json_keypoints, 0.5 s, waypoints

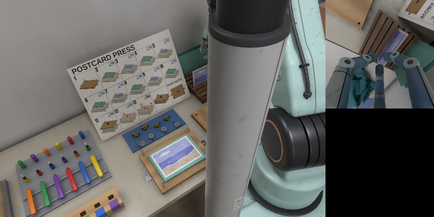R 508 -157 953, -1 1 -100, 99 11 -1, 18, tips 0 -17 147, 15 8 147, -15 8 146. Base. Camera -150 318 1559, 63 -22 -75, -42 -90 -8
{"arm": {"points": [510.0, -158.3, 1073.2, 489.4, -159.5, 953.4, 527.2, -155.4, 952.9], "thumb": [0.0, -16.9, 146.6], "index": [15.0, 8.2, 146.9], "middle": [-15.0, 8.3, 146.2]}, "base": [0.0, 0.0, 0.000]}

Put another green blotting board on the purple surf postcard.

{"arm": {"points": [652.4, -143.9, 1047.2, 633.1, -146.1, 927.3, 670.8, -142.0, 927.1], "thumb": [0.0, -17.7, 147.3], "index": [14.9, 8.1, 147.0], "middle": [-15.3, 8.8, 146.3]}, "base": [0.1, 0.0, 0.000]}
